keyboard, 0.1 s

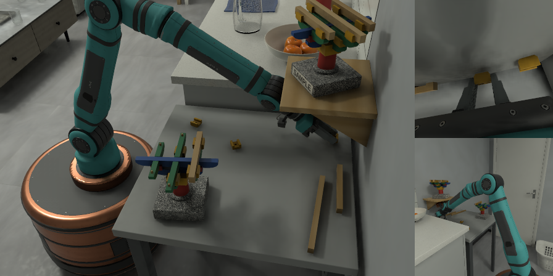R 327 778 920, 77 60 -21, 27 0 96, 27. Base. Camera 805, -4 64 77, 100 7 0

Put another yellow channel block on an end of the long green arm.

> a9 w1 x27
